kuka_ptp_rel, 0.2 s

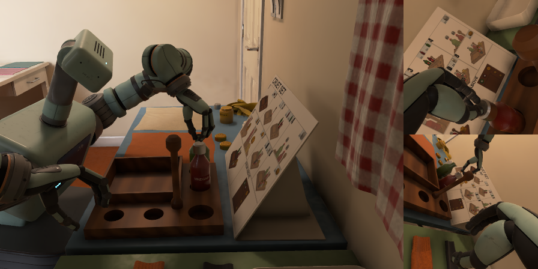R joints 137 142 -80 126 159 -75 -21, 417 -355 172, 38 14 -91, 52 79 34, 40, tips 13 13 104, 18 66 105, 4 65 105. L joints 138 50 -68 106 119 -109 108, 538 -13 167, 0 0 -100, -97 26 0, 3, tips 13 -32 104, 17 -48 105, 3 -47 105. Torso joints 45. Base. Camera 671 -783 482, -15 92 -37, 99 15 -2

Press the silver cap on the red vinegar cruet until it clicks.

R: GRIP(39.8)
L: GRIP(2.0)
L: SET_thumb({thumb_x -0.4, thumb_y 3.7, thumb_z 1.9})
L: SET_index({index_x 0.0, index_y -0.9, index_z 1.0})
L: SET_middle({middle_x 0.5, middle_y -0.9, middle_z 0.4})
